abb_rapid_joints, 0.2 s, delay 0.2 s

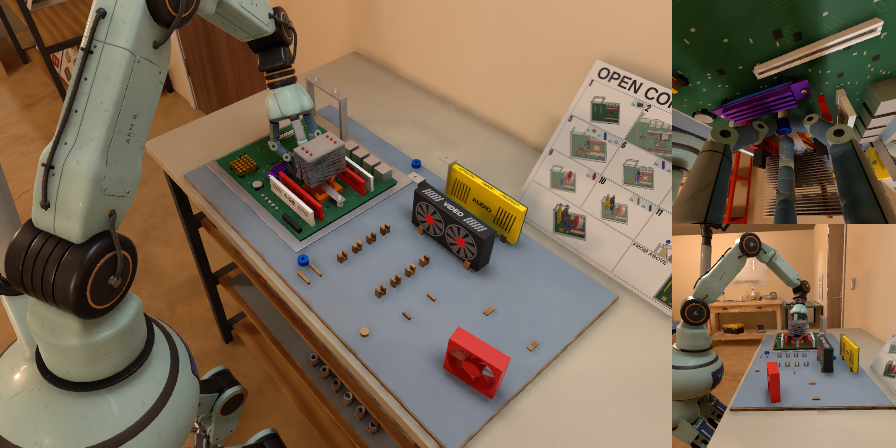R joints -28 28 94 -28 72 94, 417 125 60, -12 -48 -87, 64 -70 30, 17, tips 0 -18 146, 18 6 147, -9 9 144. Torso joints 208. Base. Camera -36 -581 726, 42 56 -71, 78 -63 -4
MoveAbsJ [-28.0,28.0,94.1,-27.6,72.2,93.9], vmax, fine, tool0;
g_MoveTo 17.1;
Set_thumb [0.0,-18.0,145.9];
Set_index [18.0,6.4,146.7];
Set_middle [-8.9,9.0,144.0];
Set_torso [208.4];
Set_base [0.0,0.0,0.0];

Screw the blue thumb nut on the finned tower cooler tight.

MoveAbsJ [-31.2,22.6,104.7,-38.0,61.8,76.9], vmax, fine, tool0;
g_MoveTo 22.0;
Set_thumb [0.0,-18.4,145.9];
Set_index [17.6,9.1,146.6];
Set_middle [-15.3,10.4,146.0];
Set_base [-0.1,-0.1,0.0];
